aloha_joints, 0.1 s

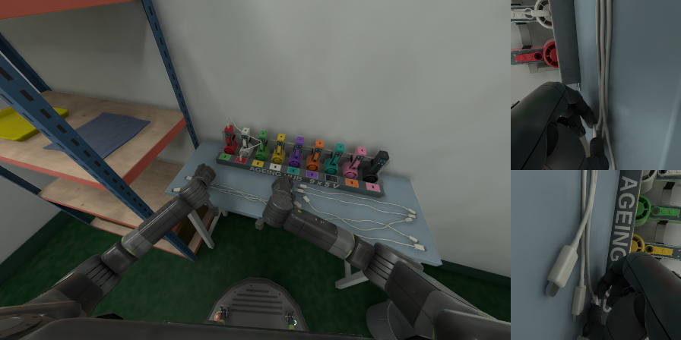R joints 34 20 -66 104 -21 -90 17, 480 -117 3, 37 -67 -64, 88 47 1, 1, tips 17 36 106, 18 59 108, 6 43 74, -10 40 66, -21 39 59. L joints 21 33 -38 106 -12 -65 -1, 525 267 4, 41 65 -64, -84 54 0, 4, tips 16 -33 106, 18 -61 108, 6 -44 74, -10 -40 66, -22 -39 60. Torso joints 292. Base. Camera 89 5 579, 65 4 -76, 5 -100 0
[0.366, 0.583, -0.668, 1.850, -0.215, -1.133, -0.026, 0.04, 0.016, -0.033, 0.106, 0.018, -0.061, 0.108, 0.006, -0.044, 0.074, -0.010, -0.040, 0.066, -0.022, -0.039, 0.060, 0.600, 0.349, -1.147, 1.818, -0.375, -1.569, 0.293, 0.01, 0.017, 0.036, 0.106, 0.018, 0.059, 0.108, 0.006, 0.043, 0.074, -0.010, 0.040, 0.066, -0.021, 0.039, 0.059, 0.292, 0.000, 0.000, 0.000]

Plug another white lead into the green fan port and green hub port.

[0.365, 0.584, -0.668, 1.843, -0.214, -1.128, -0.024, 0.00, 0.019, -0.045, 0.100, 0.020, -0.049, 0.101, 0.006, -0.044, 0.072, -0.010, -0.040, 0.064, -0.021, -0.040, 0.057, 0.598, 0.349, -1.147, 1.815, -0.371, -1.569, 0.295, 0.00, 0.018, 0.040, 0.103, 0.019, 0.053, 0.104, 0.006, 0.044, 0.073, -0.010, 0.040, 0.065, -0.021, 0.039, 0.058, 0.292, 0.000, 0.000, 0.000]
